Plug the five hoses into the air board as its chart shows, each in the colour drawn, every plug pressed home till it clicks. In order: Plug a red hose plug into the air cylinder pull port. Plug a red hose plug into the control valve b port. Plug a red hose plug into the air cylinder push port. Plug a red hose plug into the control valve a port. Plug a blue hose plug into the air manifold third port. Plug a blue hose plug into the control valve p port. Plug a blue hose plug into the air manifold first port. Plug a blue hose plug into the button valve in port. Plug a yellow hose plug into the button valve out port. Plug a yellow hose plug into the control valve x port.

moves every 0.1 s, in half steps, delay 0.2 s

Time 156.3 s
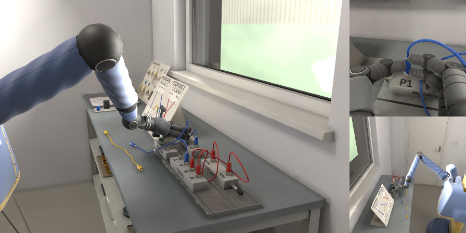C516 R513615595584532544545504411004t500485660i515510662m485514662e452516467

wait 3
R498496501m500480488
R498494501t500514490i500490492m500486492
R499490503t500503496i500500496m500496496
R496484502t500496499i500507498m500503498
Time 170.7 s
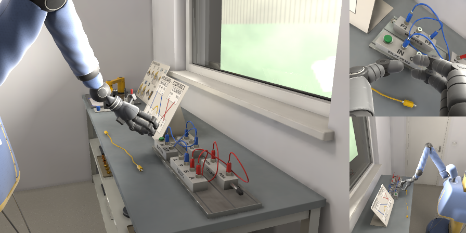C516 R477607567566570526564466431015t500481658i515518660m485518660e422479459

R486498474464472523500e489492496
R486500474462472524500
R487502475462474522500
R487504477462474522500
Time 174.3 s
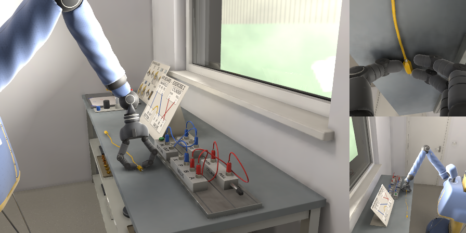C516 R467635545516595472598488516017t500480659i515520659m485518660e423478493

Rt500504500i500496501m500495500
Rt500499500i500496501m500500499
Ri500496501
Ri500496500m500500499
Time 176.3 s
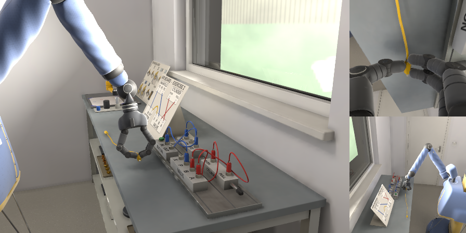C516 R467623546518597481598484510005t500485659i515509660m485514661e418473481

R514466502544520491500t500517489i500486491m500484491e496530357
R517466503546520490500t500518488i500484490m500482490e497540358
R521470503546520490500t500519488e500550364
R522474501544520491500e500560370
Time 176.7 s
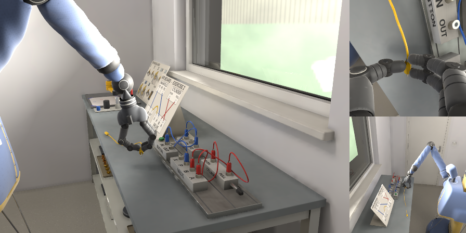C516 R470616547523597509597478489004t500485659i515509661m485514661e417477450

R525476502544520491500t500519487i500483489e501568377
R525476506546520490500e504574384
R526480510546520490500e518600384
R527484512546520490500e533632384
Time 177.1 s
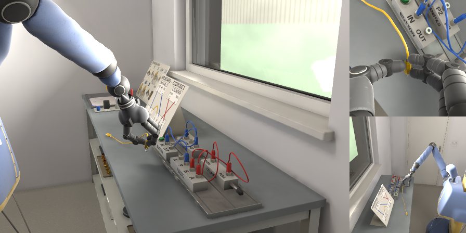C516 R475610548533587536592478467004t500485659i515509661m485514661e416488424

R528490514546520490500e535642394
R527492516545520488500e526622418
R527494521545520488500e521606440
R524496524546520490500e521598455
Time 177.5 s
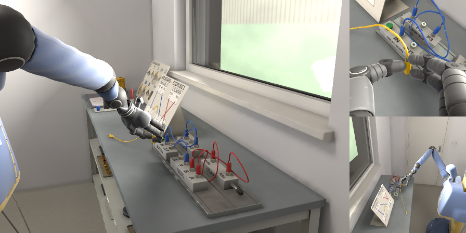C516 R482607551545569556584487448004t500485659i515509661m485514661e422511402

R523502527548520489500e528600465
R524506529543518489500
R530508532532514492500
R536508541519508494500
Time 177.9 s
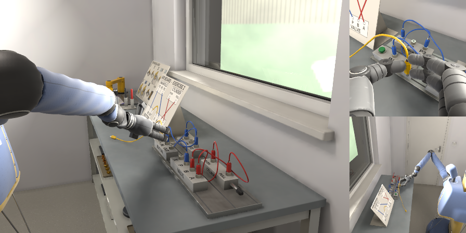C516 R488605556559544567575501434004t500485659i515509661m485514661e427530394

R532504542509502496500
R527504536
R514502522502500499500t500519488i500484490
Rt500516490i500486492m500485492
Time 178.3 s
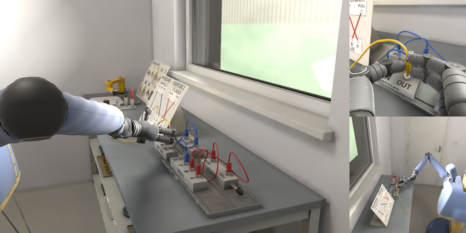C516 R496607563565532569570509429004t500485659i515509661m485514661e436540399

Rt500515491i500487492
hold
hold
R499498503
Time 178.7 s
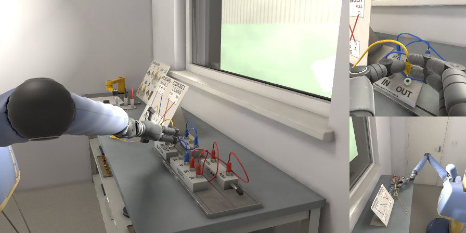C516 R498607566566531569570509429004t500485659i515509661m485514661e438540401

hold
R496498500501500497500
R489504496500500491500e499520487
R488510492500500489500e499526487
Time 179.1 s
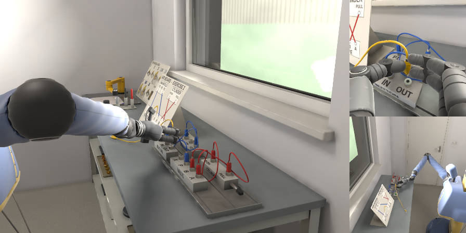C516 R498607566566531569570509429004t500485659i515509661m485514661e438540401

R491512495499500492500
R498510501
R501510506
R502510505
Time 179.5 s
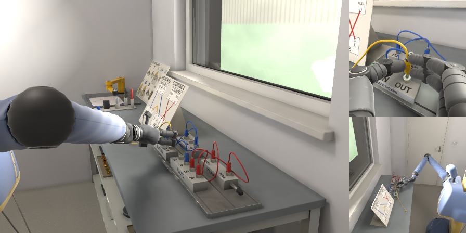C516 R497610565567527569570505429004t500485659i515509661m485514661e438544400

R502510504
R498508501
hold
Rt500517489i500485491m500484492
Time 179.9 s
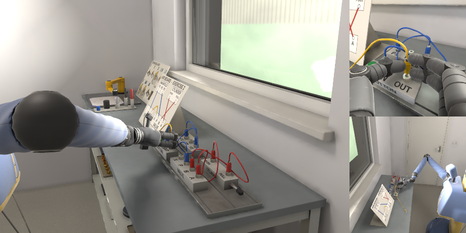C516 R498612565567527569571505429004t500485659i515509661m485514661e439546401

R498500501500500500500t500519487i500484489m500482490
Rt500520486i500483488m500481489
R498502501t500521486
R498508501
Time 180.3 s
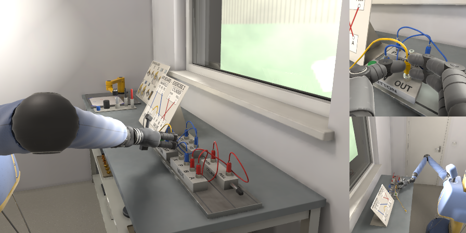C516 R497613565567527569571505429004t500485659i515509661m485514661e439547401

R498514501
R500518500
R501516502
hold
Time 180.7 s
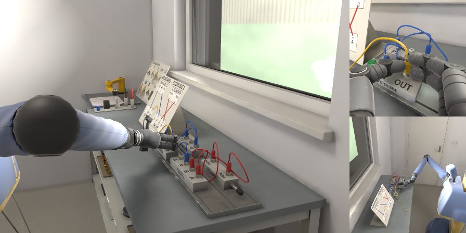C516 R497614565567527569571505429004t500485659i515509661m485514661e440548401

hold
hold
R498504501
hold
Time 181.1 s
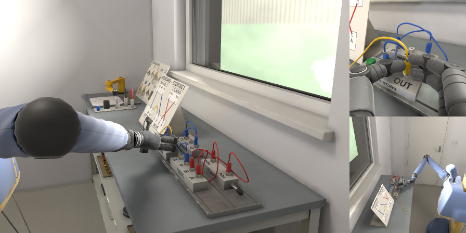C516 R497616565567527569571505429004t500485659i515509661m485514661e440550401

hold
R498502501t500520486i500483488
R498500501t500515490i500489492m500486492
R498496501t500505496i500500496m500496496
R498490501t500497499i500508498m500503498e497492497
R490486493t500496499i500509499m500504499e490490487
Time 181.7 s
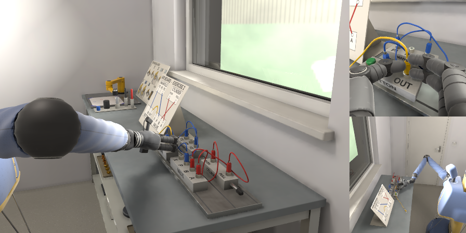C516 R497616565567527569571505429004t500485659i515509661m485514661e440550401

R481480482t500496500i500509501m500505500
R469476470i500504501m500503501
R458470466i500501500
R442466474500504509500e465458476
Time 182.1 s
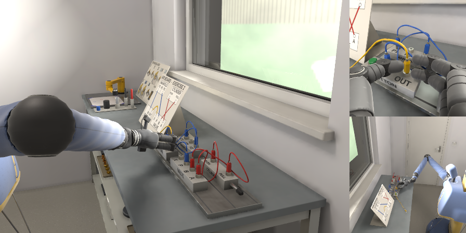C516 R495613562567527569571505429014t500481658i515518660m485517660e438548398

R430468490497510517500e479420512
R438476513495514522500t500501500e502408552
R458490528496518524500e519410581
R467494533495520527500e526406600
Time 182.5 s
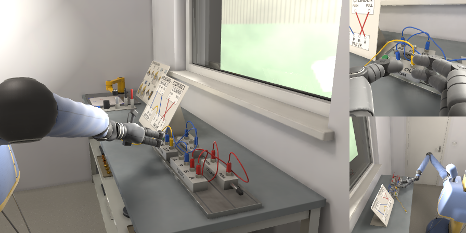C516 R481606559568534565566511425015t500480659i515518660m485518660e432534398

R466494537495520528500e524406616
R466494542494522529500e525412627
R467496548494524531500e524426630
R466498555494526536500e520434636
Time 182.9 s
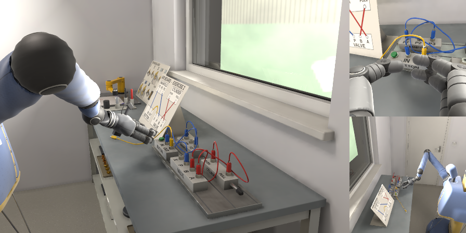C516 R475606565568546557554521418014t500481659i515518660m485518660e436520414

R460496562493530538500e511428640
R455496566493532543500e498428640
R455496566493530543500e491444621
R457496566493530543500e495462605
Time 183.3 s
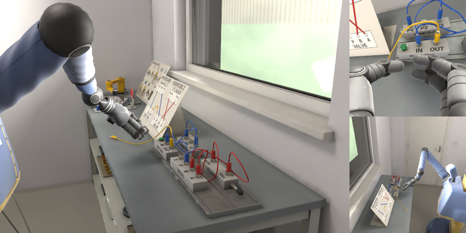C516 R466606578561568541526531409014t500481659i515518660m485518660e439501449

R459498565493530543500e501480594
R459498565495528542500e505492583
R459498565495528542500
R459496565495528542500
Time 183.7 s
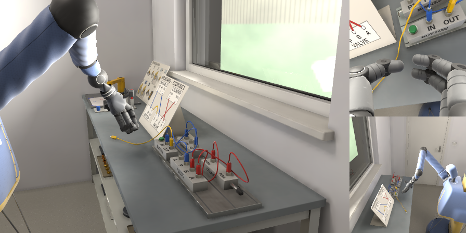C516 R458607589546584527499531405014t500481659i515518660m485518660e438495466

R459500565495528542500
R459502565497528541500
R461504564497528541500
R462508561498528543500
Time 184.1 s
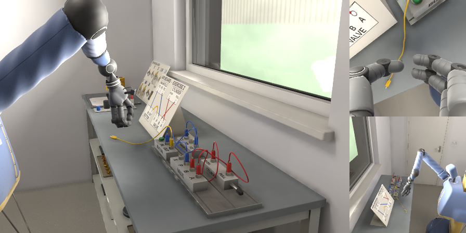C516 R449607603523596517470523408014t500481659i515518660m485518660e441497482

R464514560498528543500e530554552
R461518559495528542500
R461522559497528541500
R463526559498526538500
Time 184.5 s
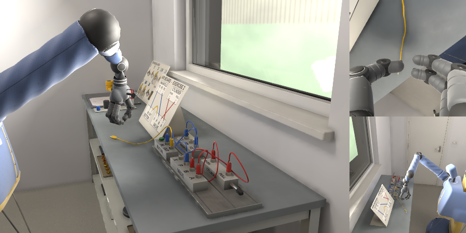C516 R440610616495599512445507417014t500481659i515518660m485518660e446506495

R462530557497522532500
R464528551498514521500
R469522543501506508500
R481510526
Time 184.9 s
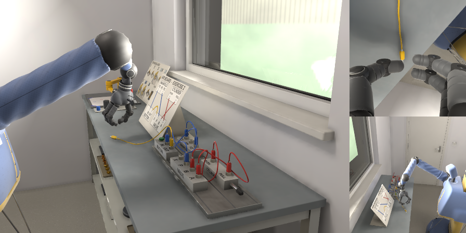C516 R431616628472595512432489428014t500481659i515518660m485518660e453521506

R492502510
hold
hold
R499524503t500495500i500504500m500504500
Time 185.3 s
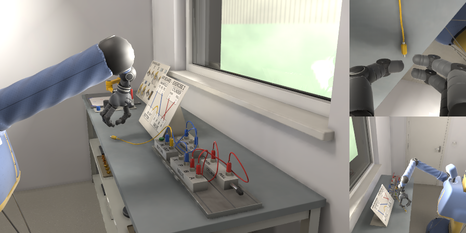C516 R428618633470595513431488429014t500481659i515518660m485518660e454526511

R500550504498498501500
R502562504i500504500m500504500
R502558504
R500548500500500500500
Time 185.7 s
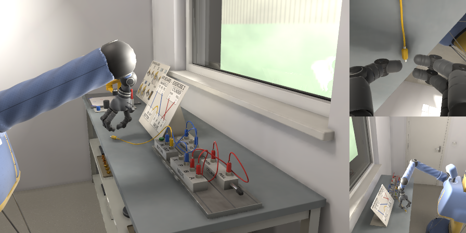C516 R428626633470594512432487428021t500477659i515521660m485521660e455529512

R498536501e507522501
R498518501e503510501
Re502506499
R498498501
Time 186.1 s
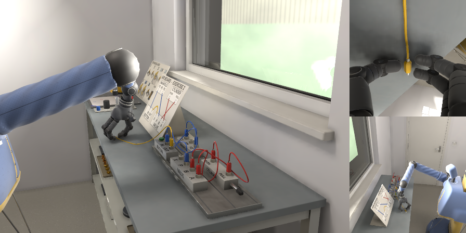C516 R429636633469594512432487428023t500476659i515522660m485522660e457535513

hold
R498500501
R498504501
R498508501
R498498501
Rt500499501
hold
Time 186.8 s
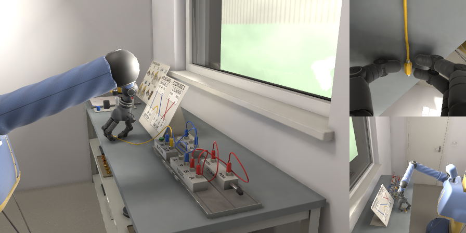C516 R429636634470594513432488428023t500477658i515523659m485522660e457536513

hold
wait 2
Rt500505500i500495500m500495500
hold
Ri500495500m500495500
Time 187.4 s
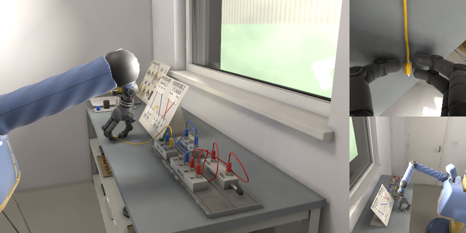C516 R429636633469594513432487428024t500476659i515522660m485522660e457536513

Rt500503500i500495500m500495500
Rt500503500i500495500m500495500
Rt500503500m500495500
Rt500504500i500496501m500495500
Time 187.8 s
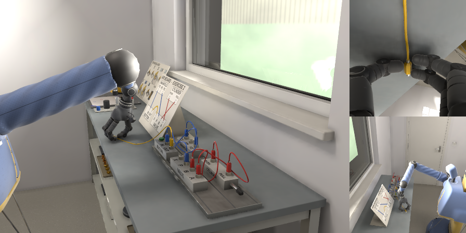C516 R429636633469594512432487428012t500481659i515516660m485516660e457536513

Rt500499500i500496501m500499500
Ri500495500
Ri500495500m500500499
Rt500502499i500499500m500497499
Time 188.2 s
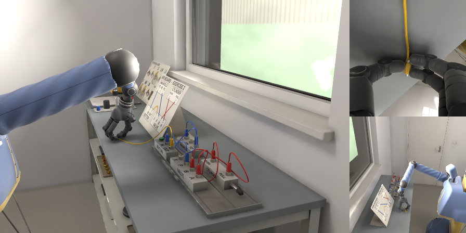C516 R429636633469594512432487428007t500483659i515512660m485514661e457536513

Rt500506498i500498499m500496498
Rt500505498i500500499
Ri500499499
Rt500504498m500495498
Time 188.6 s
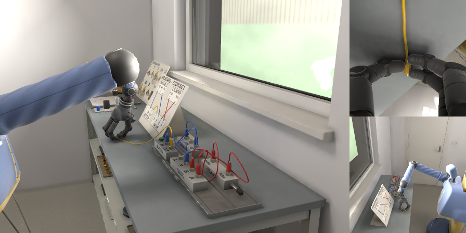C516 R429636633469594512432487428006t500483659i515509660m485513660e457536513

Rt500505498i500498499
Rm500494498
hold
Rt500506497i500497499m500493497
hold
Rt500507496i500496498m500492496
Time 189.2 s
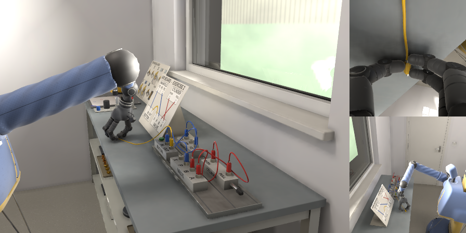C516 R429636633469594513432487428005t500484659i515509659m485514661e457536513

hold
Rt500508496i500496498
R496494502
R496480502t500509495i500495497m500491496
R498460501t500510495i500494497m500490496
R499440498t500510494m500490495
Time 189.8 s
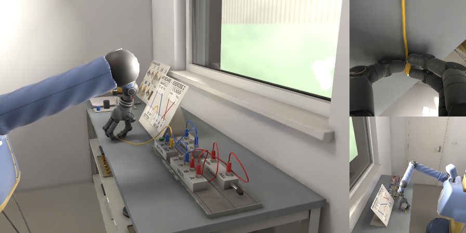C516 R429635633469594513432487428005t500484659i515509659m485514661e457535513

R506430489499498494500t500511494i500493496m500489494
R519430465494492483500m500488494
R533436441490488474500t500512493i500492496
R541450422489484466500
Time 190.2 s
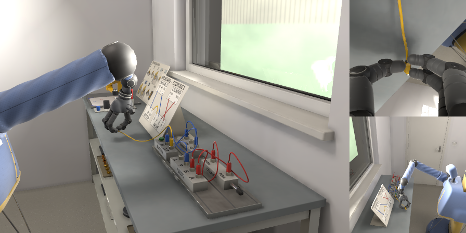C516 R430624632471595512432489428004t500484659i515509660m485514661e455528511

R548464412486482460500t500513492i500491495m500487493e448402473
R552472406485480456500m500486493
R553476403485480456500t500514492
R553480403485480456500i500490494m500486492
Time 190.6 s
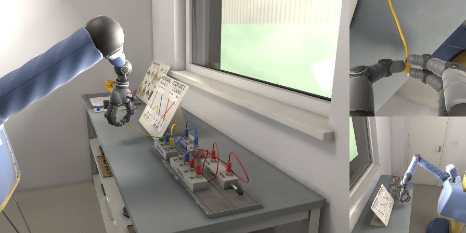C516 R439613616493600504438499421004t500484659i515509660m485514661e445508505

R553480403485482456500t500515491m500485492
R552480406485482456500i500489493e458444466
R553480403485480456500t500516490m500484491e459448464
R553480403485482456500e465458461
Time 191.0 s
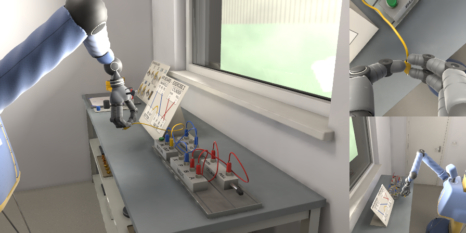C516 R452608595525597495452508413004t500485659i515509660m485514662e436493496

R554482401485482456500e469466461
R554482401485482456500t500517489i500488492m500483490e475472459
R551482404485482458500e480478461
R551484409485482458500t500518488i500487492m500482490e466468474
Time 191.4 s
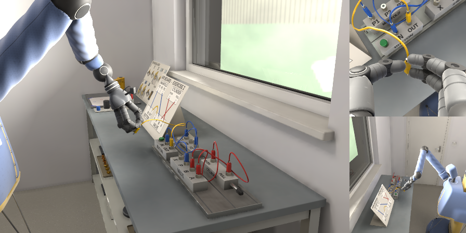C516 R465604573555583492468512406004t500485659i515509660m485514662e428483486

R551486413485482458500e435442503
R557490413487482457500e446452511
R568494417487482457500t500519487i500486491m500481489e492492501
R580512430489484461500e538532502
